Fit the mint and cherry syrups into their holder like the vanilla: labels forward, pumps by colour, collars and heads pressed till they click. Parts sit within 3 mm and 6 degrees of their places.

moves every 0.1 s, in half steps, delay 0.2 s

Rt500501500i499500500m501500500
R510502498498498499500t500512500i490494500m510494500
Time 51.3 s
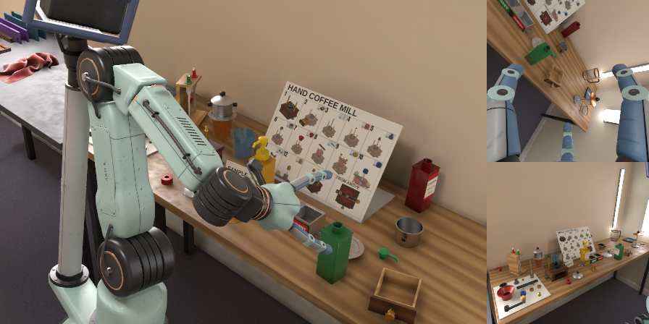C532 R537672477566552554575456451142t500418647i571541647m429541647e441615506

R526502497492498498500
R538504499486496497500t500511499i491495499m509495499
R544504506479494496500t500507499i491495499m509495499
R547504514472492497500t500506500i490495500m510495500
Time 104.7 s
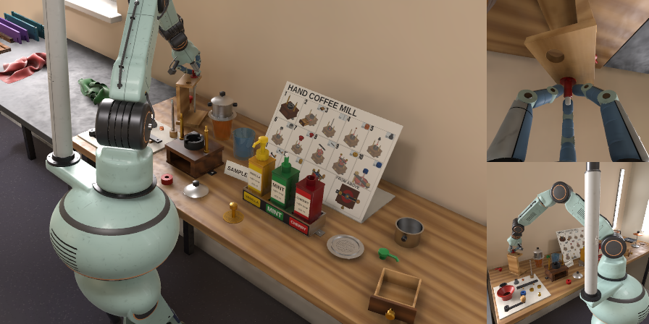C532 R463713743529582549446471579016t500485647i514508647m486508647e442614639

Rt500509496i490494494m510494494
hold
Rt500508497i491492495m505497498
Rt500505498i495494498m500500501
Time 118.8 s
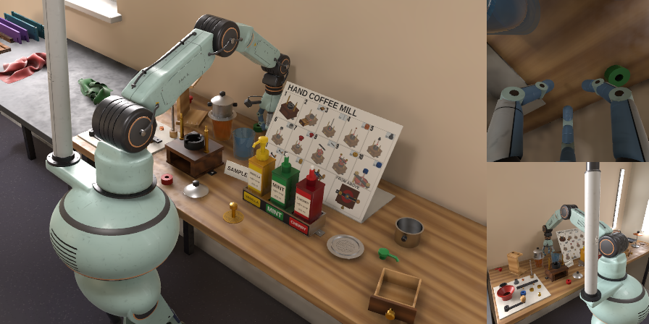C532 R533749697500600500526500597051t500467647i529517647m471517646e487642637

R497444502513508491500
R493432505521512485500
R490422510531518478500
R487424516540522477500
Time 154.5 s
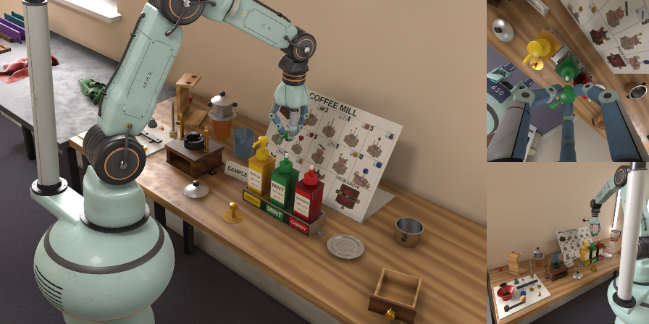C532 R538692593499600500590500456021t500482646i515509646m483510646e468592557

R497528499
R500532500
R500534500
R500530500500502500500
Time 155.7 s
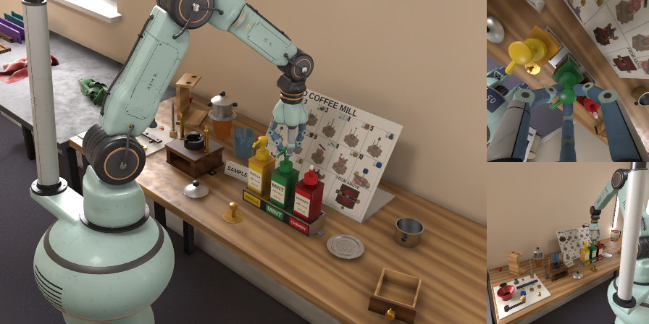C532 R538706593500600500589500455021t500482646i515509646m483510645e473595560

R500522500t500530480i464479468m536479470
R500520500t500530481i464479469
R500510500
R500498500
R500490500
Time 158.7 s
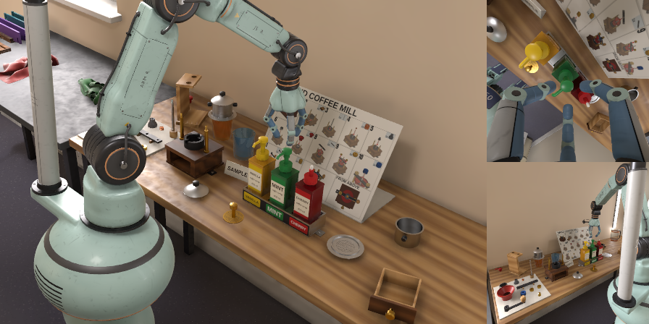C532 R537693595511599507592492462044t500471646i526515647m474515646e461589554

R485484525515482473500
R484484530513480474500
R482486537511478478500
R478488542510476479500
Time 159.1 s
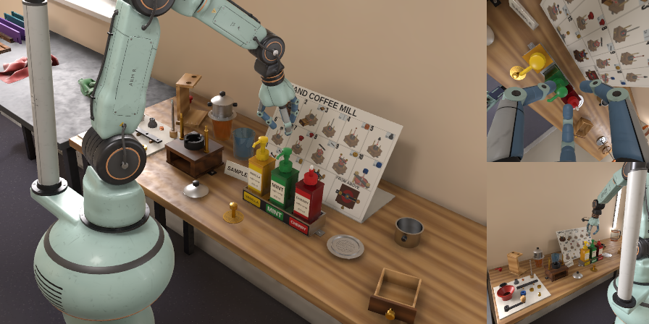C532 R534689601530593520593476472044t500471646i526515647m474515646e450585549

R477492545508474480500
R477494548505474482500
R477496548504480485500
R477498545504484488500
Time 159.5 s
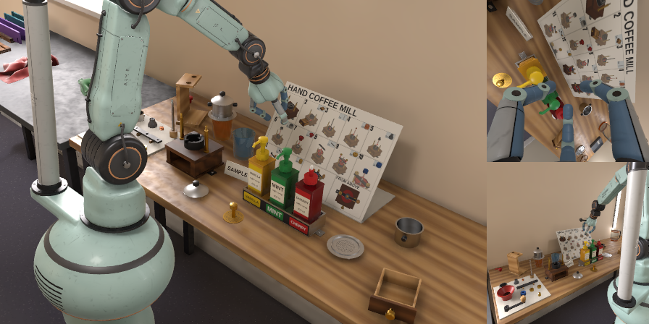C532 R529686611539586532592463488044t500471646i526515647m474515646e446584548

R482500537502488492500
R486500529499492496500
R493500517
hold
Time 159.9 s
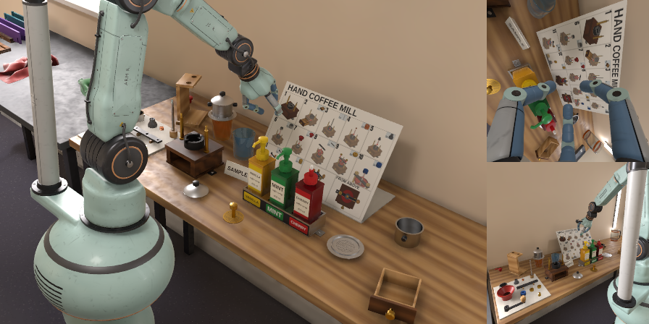C532 R525686620542582538589455497044t500471646i526515647m474515646e445584549

R500500500
hold
hold
B501503500
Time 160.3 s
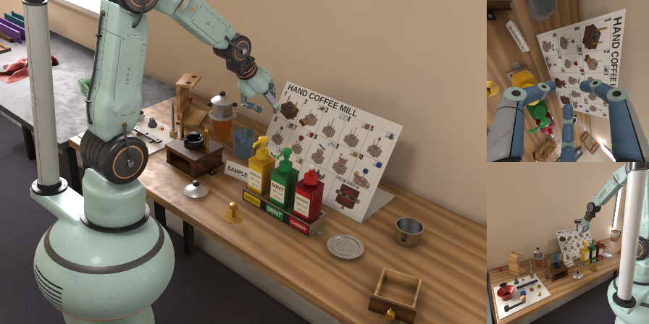C532 R525685621542582538589455498044t500471646i526515647m474515646e445584549

B503507500
B505511500
B507515500
B508519500
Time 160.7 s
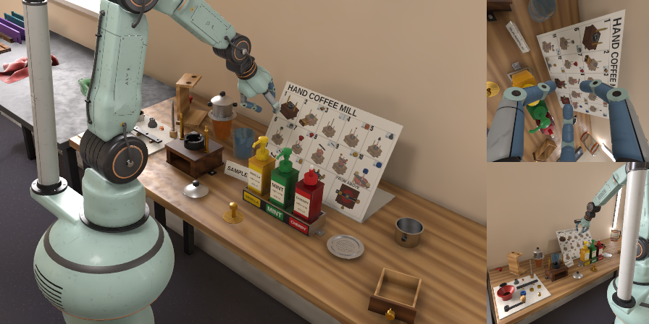C532 R524685623542582538589455498044t500471646i526515647m474515646e444584551

B510523500
B512527499
B513530499
B514532500
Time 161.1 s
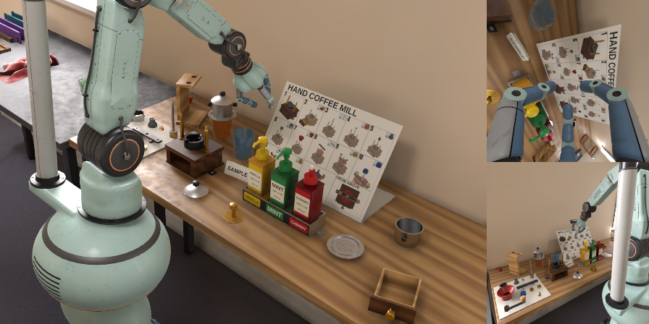C532 R520685631542582538589455498044t500471646i526515647m474515646e440584561

B515534500
B515536500
B516538499
B517538499
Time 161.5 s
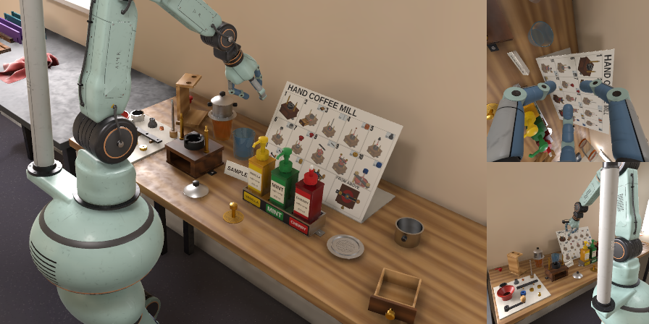C532 R515685644542582538589455498044t500471646i526515647m474515646e436584572

B517537500
B516537500
B515535500
B515534500
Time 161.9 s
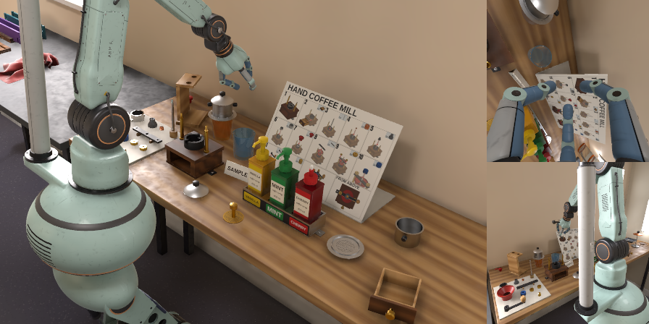C532 R507685663542582538589455498044t500471646i526515647m474515646e427584592

B514532500
B512529499
B511525499
B510522500
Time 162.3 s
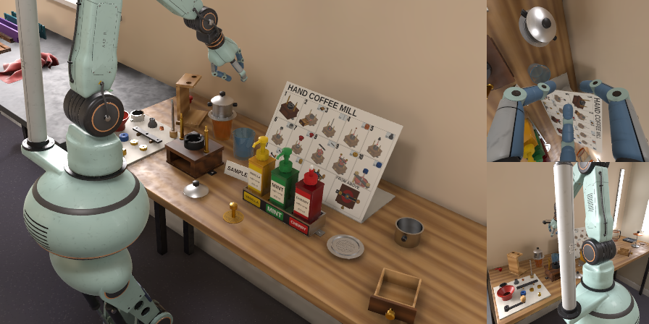C532 R501685677542582538589455498044t500471646i526515647m474515646e421584606

B508518500
B506514500
B504510500
B502506500
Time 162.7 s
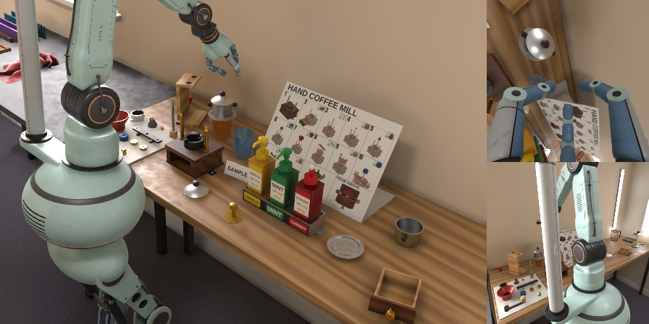C532 R497686686542582538589455498044t500471646i526515647m474515646e417584615

hold
hold
hold
hold
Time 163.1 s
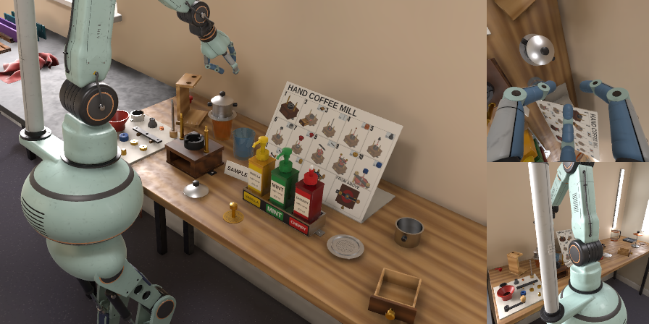C532 R496685688542582538589455498044t500471646i526515647m474515646e417584616

hold
R493500517499498498500
R482500534498494497500
R475500554495486496500
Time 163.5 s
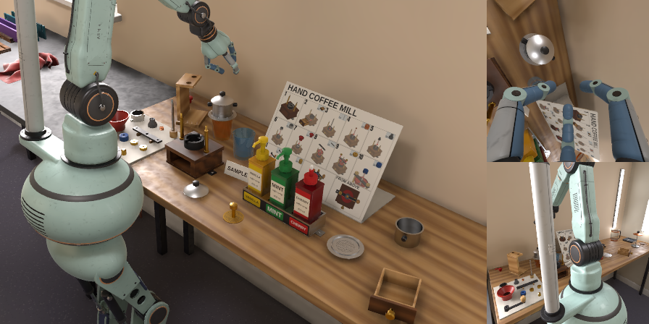C532 R496685688542582538589455498044t500471646i526515647m474515646e417584616

R466500570494480495500
R459500587493470493500
R454500598494460492500
R454500598496454491500
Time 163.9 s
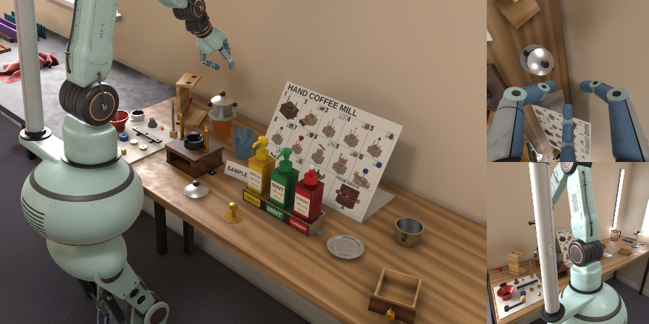C532 R490685702541582540587452510044t500471646i526515647m474515646e419585622

R454500598498448490500
R456500594496448488500
R456500591494448485500
R456500591493448480500
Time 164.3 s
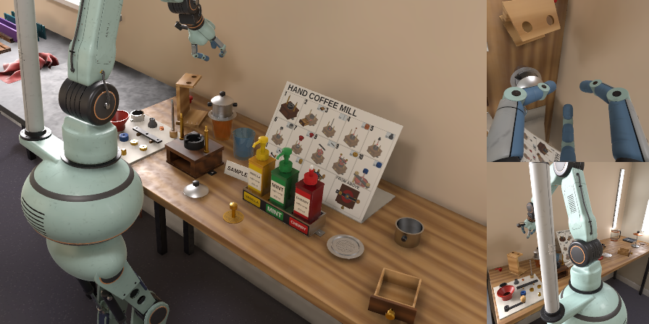C532 R479685723532581549574446541043t500471646i526515647m474515646e422588631

R455502593494448477500
R456506591491448477500
R458512590488450479500
R460526586483452483500
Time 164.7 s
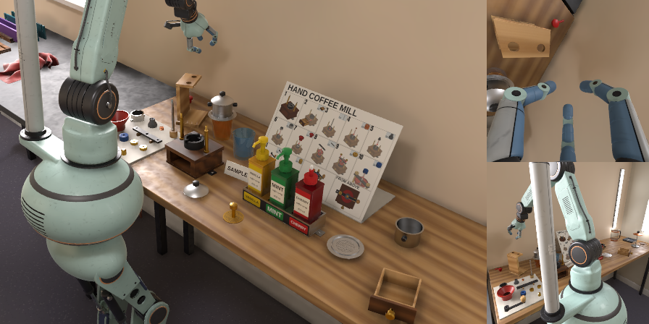C532 R469686743524580555543441568044t500471646i526515647m474515646e424593642

R462540585478454486500
R465556578472456488500
R471572564468460493500
R479588551464464498500
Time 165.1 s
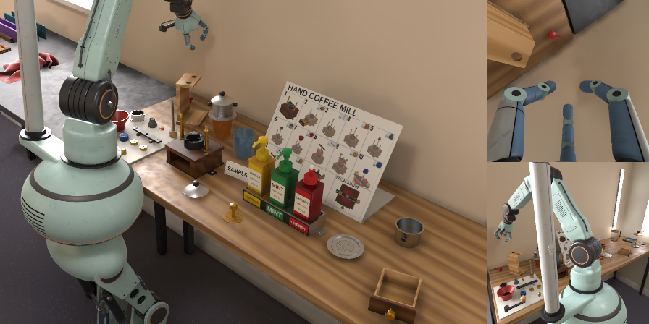C532 R461693762515586549508450586044t500471646i526515647m474515646e426604659

R485598538461470500500
R493606525460480506500
R498610514462490509500
R500610507469496507500
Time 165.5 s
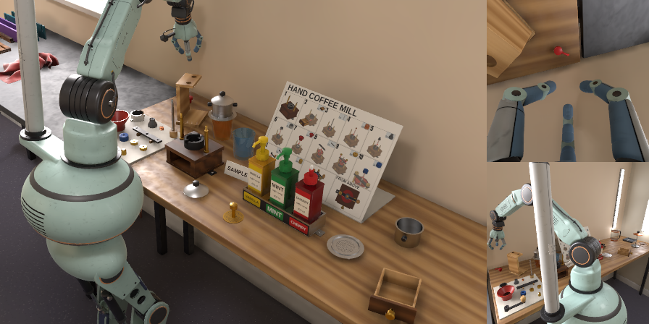C532 R456713771507597525484476596044t500470646i526515647m474515646e429627679

R501602504476500504500
R501592502483500504500
R501574502492500503500
R503554500496500501500
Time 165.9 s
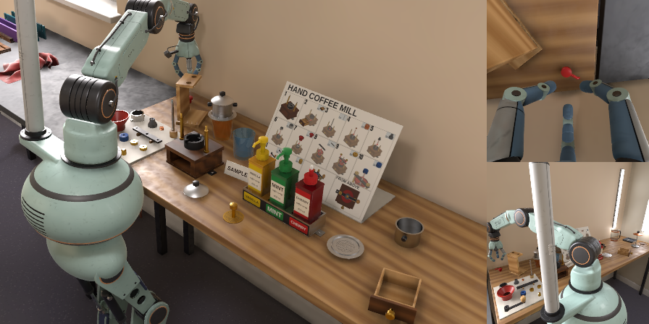C532 R455736772501600503482497598044t500470646i526515647m474515646e431655690

R500538500
R500522500
hold
hold
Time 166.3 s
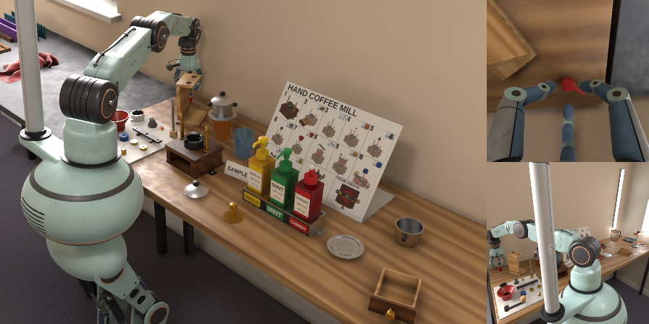C532 R455747772500600500482500598044t500470646i526515647m474515646e431663691

hold
R500506500
R500516500
R500522500
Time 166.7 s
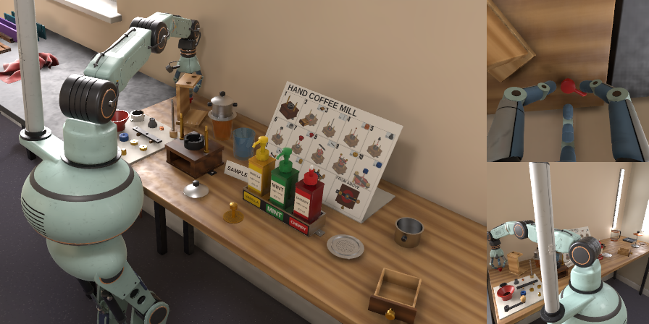C532 R456748772500600500482500598044t500471646i526515647m474515646e431663691

R500520500t500504500i496497500m504498500
R500518500
R500516500t500504500i496497500m504497500
Rt500504500i495497500m504497500
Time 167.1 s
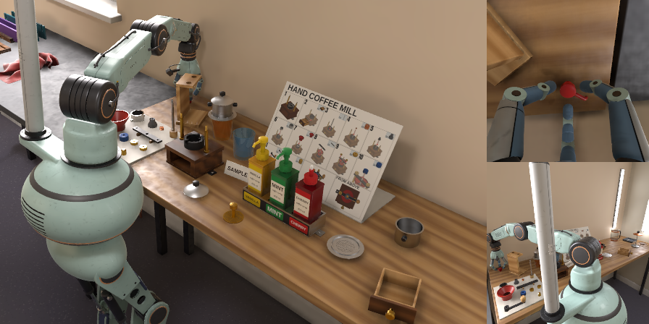C532 R456752772500600500482500598040t500472646i524514647m476514647e431666692

Rt500504500i495497500m504497500
Rt500504500i495497500m504498500
R500500500t500504500i495497500m504498500
Rt500504500i495497500m504498500
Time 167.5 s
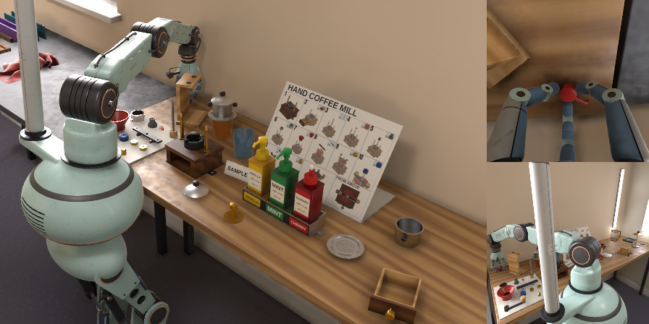C532 R456754772500600500482500598029t500477646i519511647m480511647e432667692

Rt500501500i498499499m501499499
Rt500512494i483490490m516491491
Rt500524486i470483477m530483478
Rt500531479i462478466m538479468
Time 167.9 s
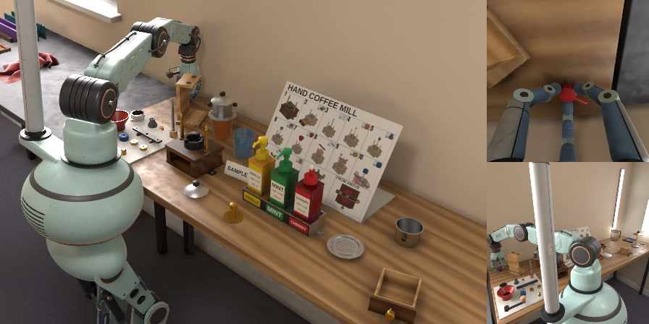C532 R455754772500600500482500598024t500479646i516509647m483510646e431667692

Rt500530481i463479468
R500498500m536478470
R500490500t500528482
R500476500
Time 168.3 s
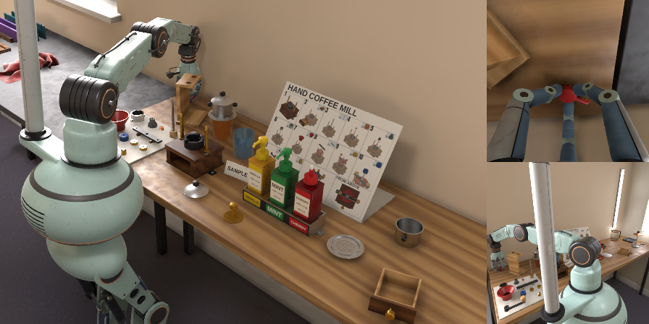C532 R456754772500600500482500598021t500482645i515509646m484511645e432667692

R500456500
R499436498501500502500
R500410497504500499500
R503390493508500497500
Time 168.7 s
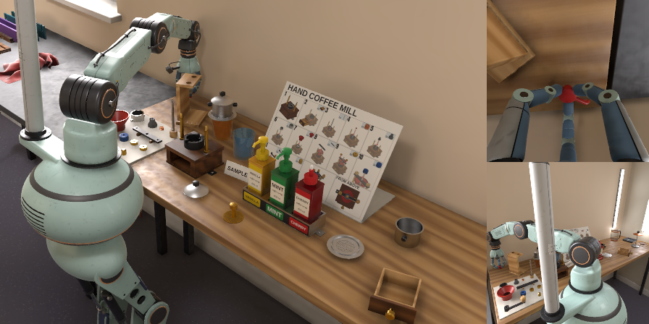C532 R455744772500600500482500598021t500482645i515509646m484510645e431660691

R507376483514502495500
R515374465519506496500
R524386444524516496500
R533400425525528494500
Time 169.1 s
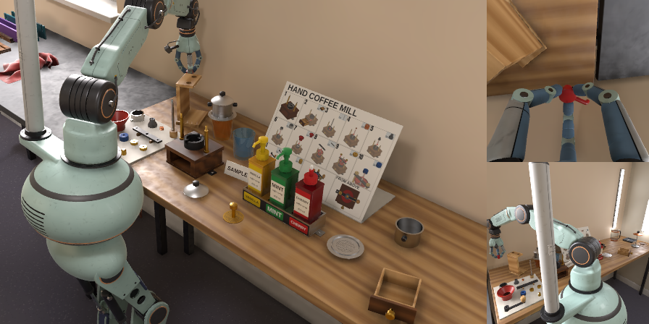C532 R457719768503599511484490598021t500482645i515509646m484510645e431633681

R542420407528538495500
R549442392530544498500
R552464383530550501500
R552478383527556503500
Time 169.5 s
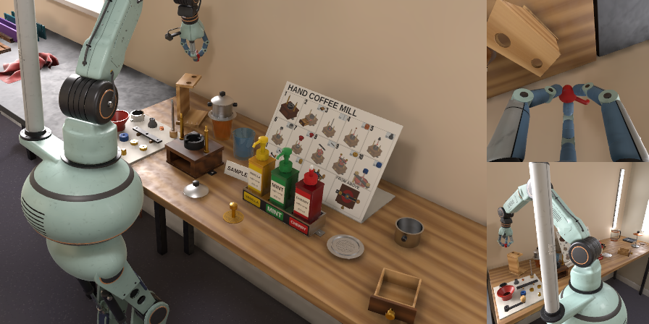C532 R467701750512594531509468594021t500482645i515509646m484510645e429604658

R554486385525560504500m535477469
R553488387526560506500
R551488388526562509500
R551488391524564513500
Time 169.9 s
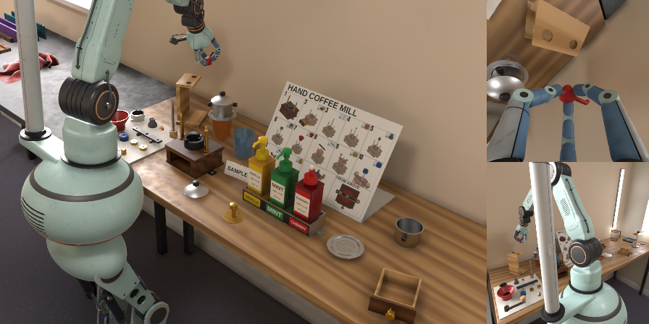C532 R479696725525587543548450572021t500482645i515509646m484510645e426592637

R553488390523566516500
R552488393520568515500
R553488395520570518500
R553486395520570518500
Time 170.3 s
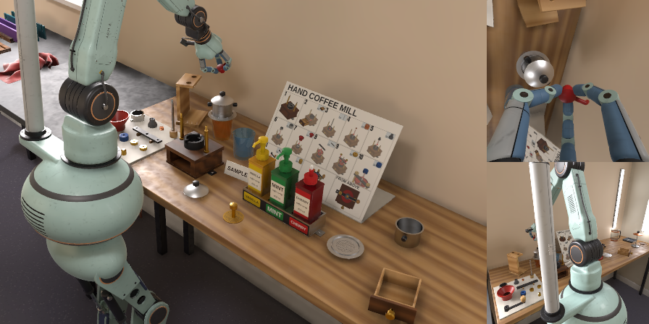C532 R491693702537582543580448530021t500482645i515509646m484510645e422587624

R553486395520570518500
R553488395520570518500
R554488396520570518500
R553486397521570517500
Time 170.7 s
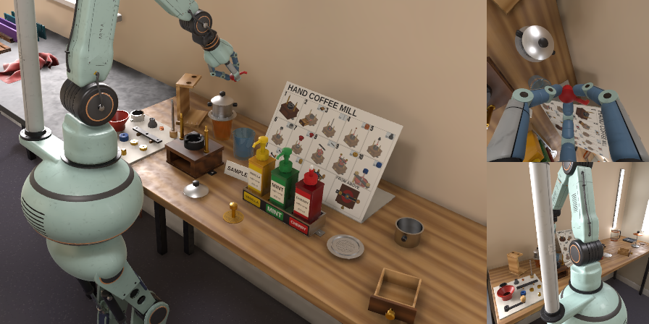C532 R502690679546582534589460477021t500482645i515509646m484510645e419584616

R554486396522572514500
R554488396522572511500
R554486396523570508500
R553486395523568508500
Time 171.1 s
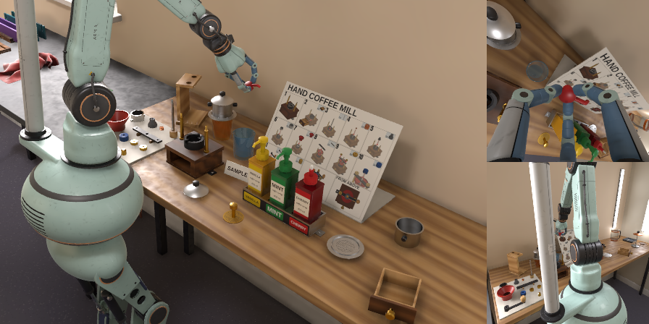C532 R514687656552582523566478428021t500482645i515509646m484510645e417584613

R555486393523568508500
R558486391523568506500
R557486389521568502500
R559486388520566501500
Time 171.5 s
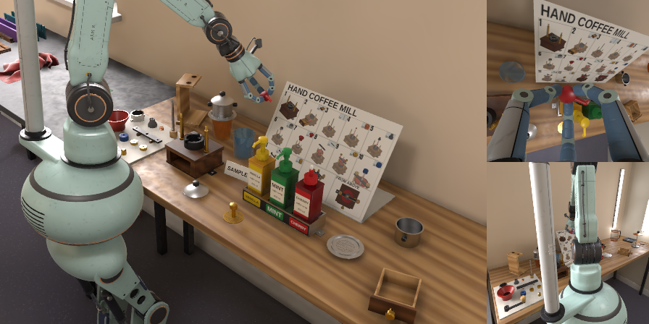C532 R525684633556582511523497403021t500482645i515509646m484510645e420584611

R560486387519562503500
R560486387518558512500
R561488389516554530500
R562494393515548546500
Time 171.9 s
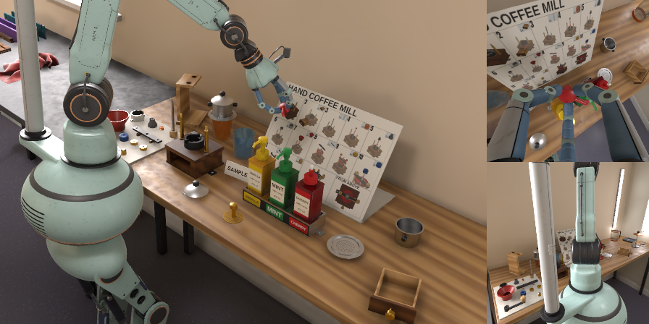C532 R538681608554584498476513404021t500482645i515509646m484510645e428586609

R561506402513540554500
R555516408515536556500
R542532424512528545500
R530544445507520531500
